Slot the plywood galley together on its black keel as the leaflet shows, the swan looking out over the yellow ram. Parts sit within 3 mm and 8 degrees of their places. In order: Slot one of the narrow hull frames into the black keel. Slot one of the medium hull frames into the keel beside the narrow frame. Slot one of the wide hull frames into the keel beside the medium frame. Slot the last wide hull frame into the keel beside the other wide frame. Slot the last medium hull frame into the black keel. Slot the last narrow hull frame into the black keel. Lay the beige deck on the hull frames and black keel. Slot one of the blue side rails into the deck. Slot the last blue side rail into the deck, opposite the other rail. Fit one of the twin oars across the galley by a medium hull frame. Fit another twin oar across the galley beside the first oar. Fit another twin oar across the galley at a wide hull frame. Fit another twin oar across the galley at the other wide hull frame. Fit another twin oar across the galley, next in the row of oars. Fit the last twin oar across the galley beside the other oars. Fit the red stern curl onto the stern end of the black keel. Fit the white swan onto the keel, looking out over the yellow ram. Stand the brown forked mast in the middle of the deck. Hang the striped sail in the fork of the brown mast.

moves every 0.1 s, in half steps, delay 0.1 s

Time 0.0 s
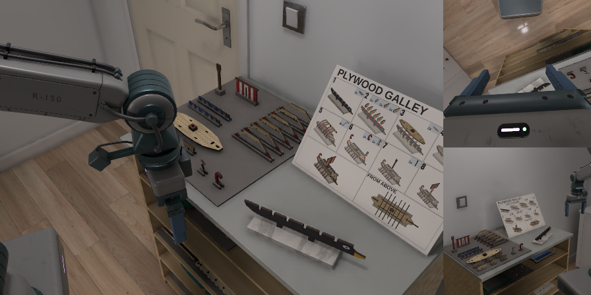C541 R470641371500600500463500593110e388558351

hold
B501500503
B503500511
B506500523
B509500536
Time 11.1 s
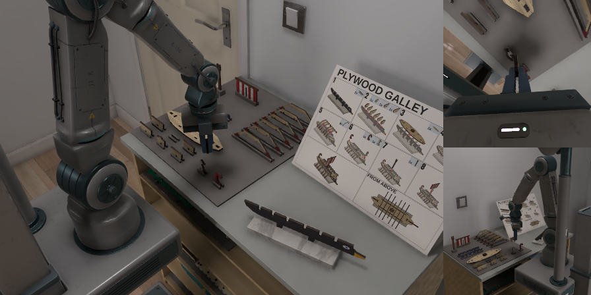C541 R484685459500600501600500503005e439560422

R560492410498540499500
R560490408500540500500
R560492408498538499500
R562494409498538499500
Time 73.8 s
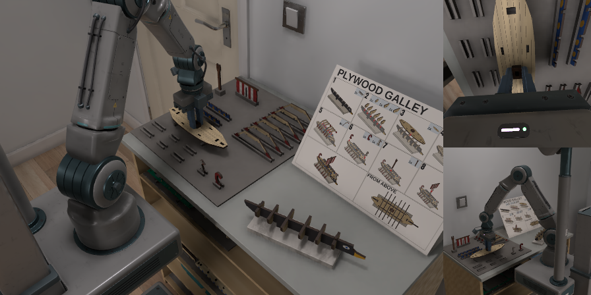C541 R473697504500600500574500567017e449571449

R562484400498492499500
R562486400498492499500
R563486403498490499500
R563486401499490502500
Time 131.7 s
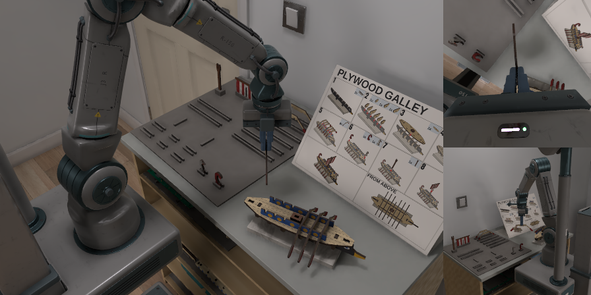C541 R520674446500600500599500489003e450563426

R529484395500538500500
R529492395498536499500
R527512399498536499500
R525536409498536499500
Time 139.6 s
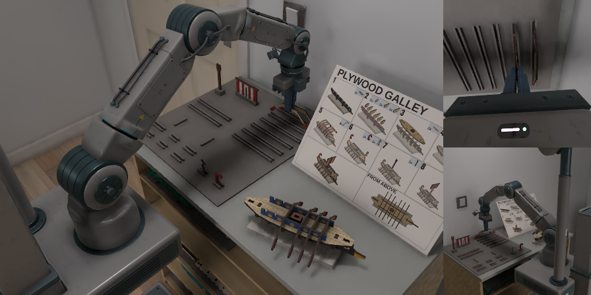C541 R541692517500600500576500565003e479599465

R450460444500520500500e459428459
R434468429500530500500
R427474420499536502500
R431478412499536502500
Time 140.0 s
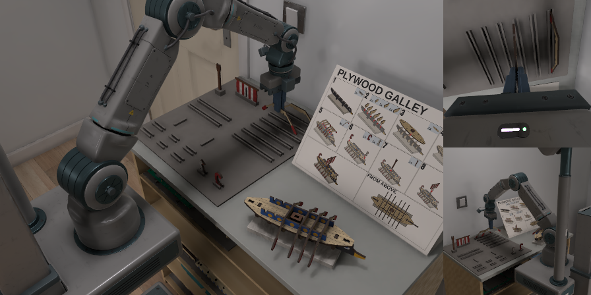C541 R529685503500600500587500549003e468583456

R443480404499536502500
R456480399499536502500
R471480394499538502500
R480480392499538502500
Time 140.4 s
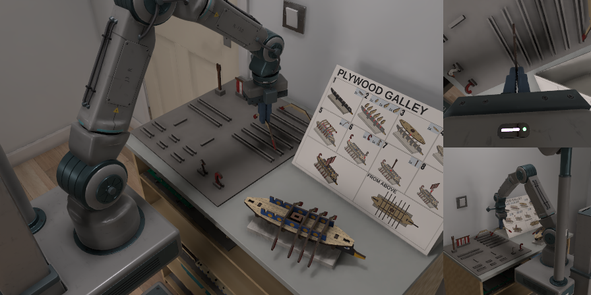C541 R519681483499600501597500525003e458572444

R490480390499536502500
R497478388499536502500
R504480387500536500500
R510480389500536500500
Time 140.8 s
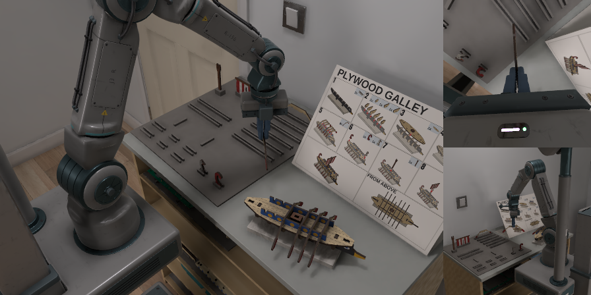C541 R518677460499600501600501499003e453566433

R512480390497536501500
R514480389497538501500
R516484390499538502500
R514490389500536500500
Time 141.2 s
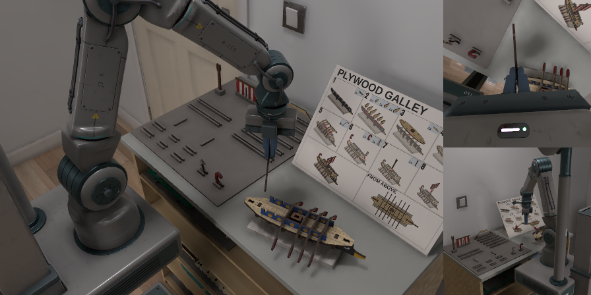C541 R521673437499600501596502473003e451563425

R514510393500536500500
R513532401498534499500
R511556427497528501500
R507568457499520502500
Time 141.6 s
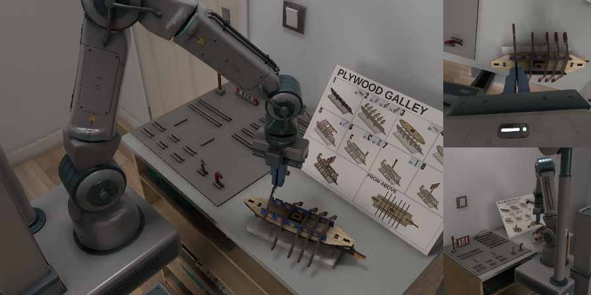C541 R523679418499600501587502451003e456565423

R503558482500512500500
R500540494
R498520499
hold
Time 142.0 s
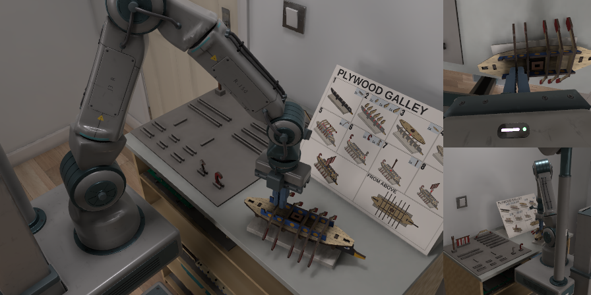C541 R524688415499600501584502446003e462568425

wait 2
R500502500
R500506500498500499500
R500510500
R500512500
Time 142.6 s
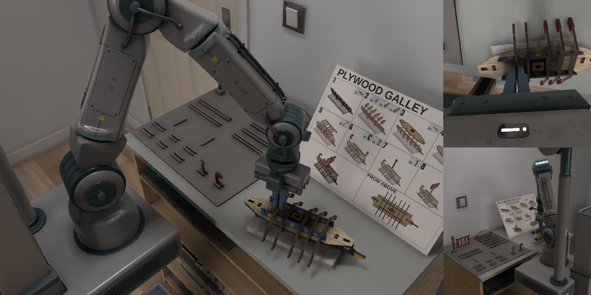C541 R524689415499600501584501446003e463568425

R500512500
R500512500
R499512502
R501512503
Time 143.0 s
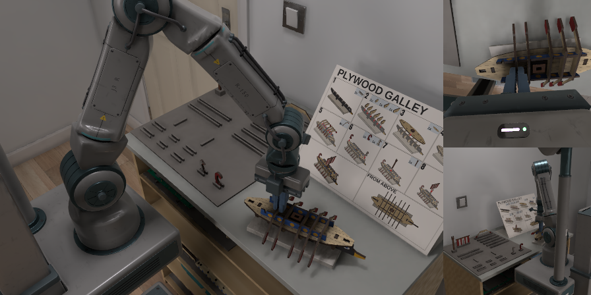C541 R524691415499600500584501446003e465569426

R502508501
R500504500
hold
hold
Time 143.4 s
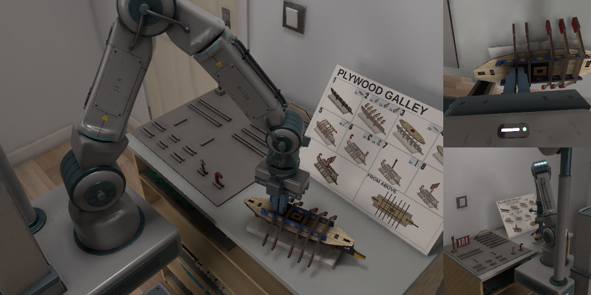C541 R524693416499600501584501446003e466569426

R500500500500500500510
hold
hold
hold
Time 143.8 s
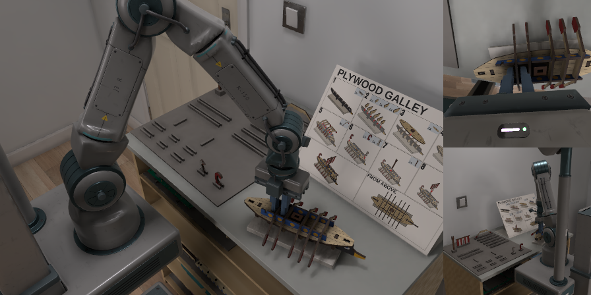C541 R524693416499600501584501446013e466569426

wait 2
R500484500
R501468503500500500507
R500460522500496500500
R500464546500490500500
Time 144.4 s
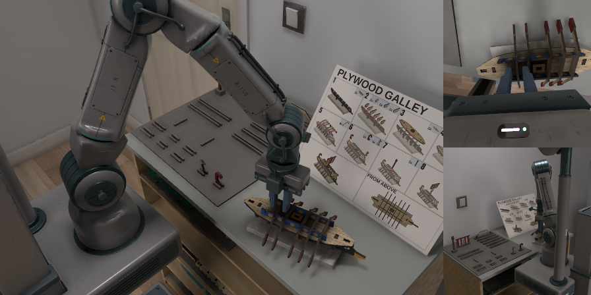C541 R524688417499600501585501447020e462568426

R505476576500480500500
R505488597500470500500
R504496608500466500500
R504500610500464500500
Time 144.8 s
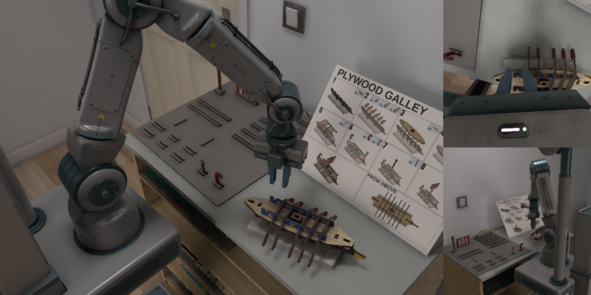C541 R525684435499600500593501464020e459567430

R504502610500464500500
R504504610500462500500
R506504611501462498500e513516531
R506502609503464499500
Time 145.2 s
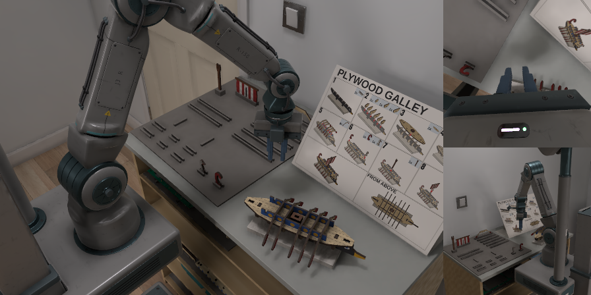C541 R525685458499600500599501490020e461570438

R511502609502464501500
R513504609500464500500
R517504609500464500500
R520502606501464498500
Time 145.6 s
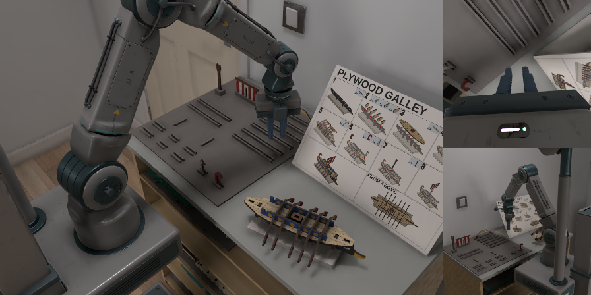C541 R528685481499600500599501515020e465576447

R528502605501462498500
R532504605500462500500
R542504600502464501500
R551504595502464501500
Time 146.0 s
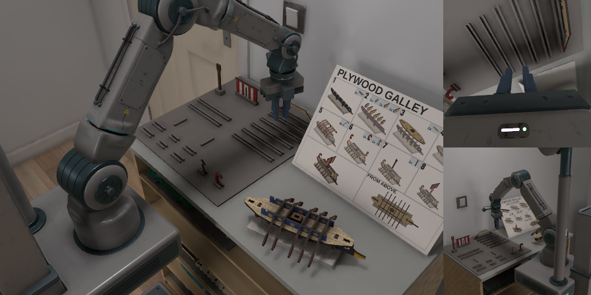C541 R534686502499600500591501541020e471586457

R560506590501464498500
R560512588501464498500
R553524576500472500500
R542532559500480500500
